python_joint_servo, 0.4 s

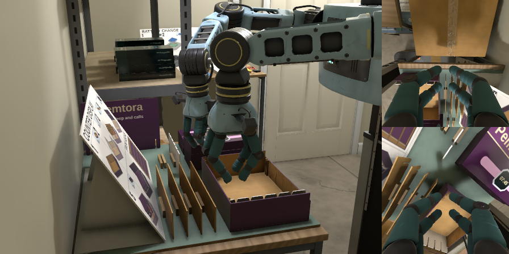R joints 98 18 -110 82 -75 76 22, 491 -54 134, -8 1 -100, -79 -60 6, 13, tips 19 -14 131, 19 14 131, -19 15 131, -19 -15 131. L joints 110 50 -113 88 -77 83 33, 528 281 211, 0 0 -100, 100 -2 0, 13, tips 19 14 131, 19 -15 131, -19 -15 131, -19 14 131. Torso joints 739. Base. Camera 750 890 525, -22 -92 -34, -97 24 -2
right.servo_j([1.713, 0.322, -1.925, 1.425, -1.308, 1.321, 0.384])
right.gripper.move(0.013)
right.move_thumb(0.019, -0.014, 0.131)
right.move_index(0.019, 0.014, 0.131)
right.move_middle(-0.019, 0.015, 0.131)
right.move_ring(-0.019, -0.015, 0.131)
left.servo_j([1.915, 0.869, -1.971, 1.530, -1.349, 1.451, 0.582])
left.gripper.move(0.013)
left.move_thumb(0.019, 0.014, 0.131)
left.move_index(0.019, -0.015, 0.131)
left.move_middle(-0.019, -0.015, 0.131)
left.move_ring(-0.019, 0.014, 0.131)
torso.move(0.739)
base.move(0.000, 0.000, 0.000)

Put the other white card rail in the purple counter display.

right.servo_j([1.717, 0.516, -1.990, 1.254, -1.244, 1.390, 0.533])
right.move_thumb(0.019, -0.014, 0.132)
right.move_index(0.019, 0.015, 0.131)
right.move_ring(-0.019, -0.016, 0.131)
left.servo_j([1.917, 0.868, -1.970, 1.529, -1.348, 1.454, 0.582])
left.move_thumb(0.019, 0.015, 0.131)
left.move_index(0.019, -0.014, 0.131)
left.move_middle(-0.019, -0.014, 0.131)
left.move_ring(-0.019, 0.015, 0.131)
torso.move(0.738)
